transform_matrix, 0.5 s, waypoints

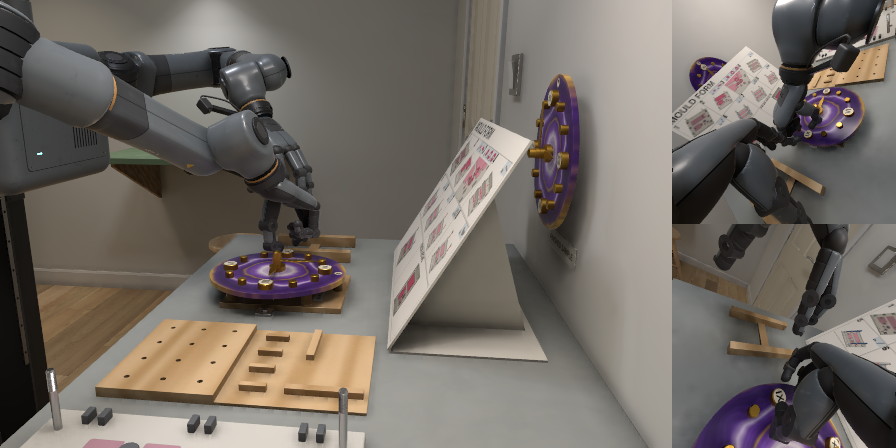R 528 0 38, 0 -1 -100, 59 81 -1, 15, tips 17 24 108, 26 68 109, 6 44 75, -13 40 67. L 470 96 121, -1 -1 -100, -84 54 0, 96, tips 17 13 122, 29 -105 124, 6 -107 125, -18 -107 121. Base. Camera 765 -876 313, -17 95 -25, 98 18 0
right matrix: -0.810 0.586 0.001 0.528 0.586 0.810 -0.015 0.000 -0.009 -0.011 -1.000 0.038; gripper: 0.015; thumb: 0.017 0.024 0.108; index: 0.026 0.068 0.109; middle: 0.006 0.044 0.075; ring: -0.013 0.040 0.067
left matrix: -0.535 -0.845 -0.007 0.470 -0.845 0.536 -0.005 0.096 0.008 0.003 -1.000 0.121; gripper: 0.096; thumb: 0.017 0.013 0.122; index: 0.029 -0.105 0.124; middle: 0.006 -0.107 0.125; ring: -0.018 -0.107 0.121
base: 0.000 0.000 0.000

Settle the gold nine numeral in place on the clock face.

right matrix: -0.809 0.588 0.004 0.528 0.587 0.809 -0.012 -0.003 -0.010 -0.007 -1.000 0.030; gripper: 0.010; thumb: 0.017 0.029 0.107; index: 0.026 0.063 0.109
left matrix: -0.535 -0.845 -0.007 0.469 -0.845 0.535 -0.005 0.096 0.008 0.003 -1.000 0.121; index: 0.029 -0.106 0.123; ring: -0.018 -0.106 0.121
